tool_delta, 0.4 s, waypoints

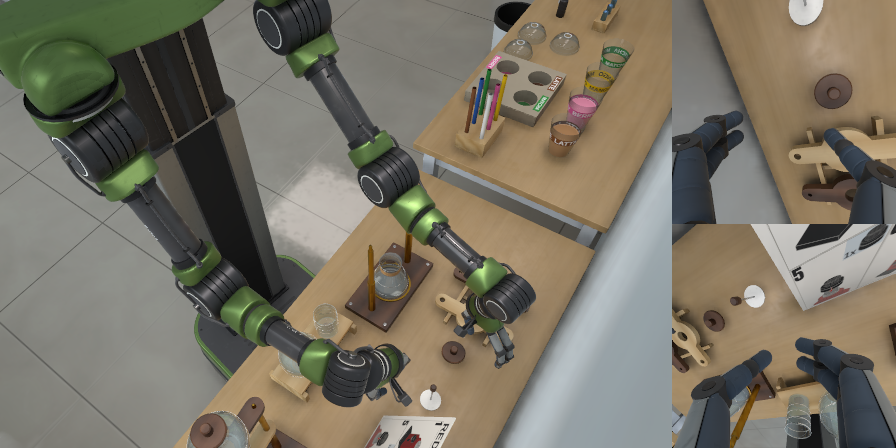R 37 1116 411, 9 99 14, -79 16 -59, 26, tips 0 -22 145, 12 21 147, -12 21 147. L 268 1175 509, 13 97 -22, -50 26 83, 88, tips 0 53 145, 12 -52 147, -12 -52 146. Base. Camera 1286, -5 80 59, 100 6 0

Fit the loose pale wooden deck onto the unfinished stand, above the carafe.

R500500500500501500501t500500500i500500500m500500500 L454573515477507552501t500500500i500500500m500500500 B500500500
